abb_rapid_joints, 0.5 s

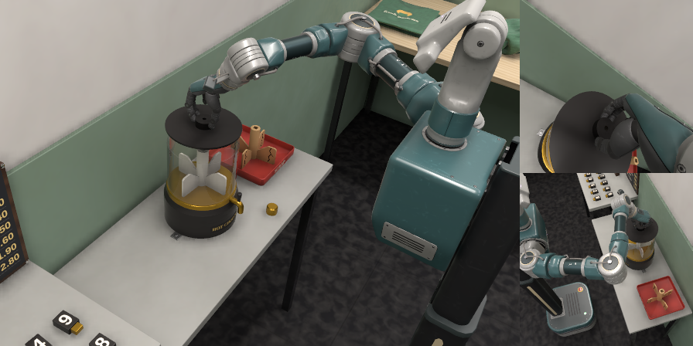R joints 100 29 -92 100 -117 83 -103, 591 -8 317, -1 0 -100, 100 -7 -1, 33, tips 15 22 124, 24 70 125, 5 71 125, -10 42 56, -22 42 51. Torso joints 712. Base. Camera -39 868 1054, 36 -68 -64, -84 -53 10
MoveAbsJ [99.6,28.6,-91.7,100.1,-116.8,82.8,-102.5], vmax, fine, tool0;
g_MoveTo 33.3;
Set_thumb [15.2,22.1,124.1];
Set_index [23.6,69.6,125.1];
Set_middle [5.4,71.3,125.0];
Set_ring [-9.7,42.3,56.0];
Set_little [-21.8,41.6,51.2];
Set_torso [712.4];
Set_base [0.0,0.0,0.0];

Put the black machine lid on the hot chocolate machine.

MoveAbsJ [98.6,28.5,-92.3,100.4,-118.0,82.1,-101.7], vmax, fine, tool0;
g_MoveTo 18.8;
Set_thumb [17.2,48.8,116.1];
Set_index [22.0,56.8,121.9];
Set_middle [5.3,57.5,120.1];
Set_ring [-9.8,42.5,55.7];
Set_little [-21.4,41.6,51.2];
Set_base [0.0,-0.1,0.0];
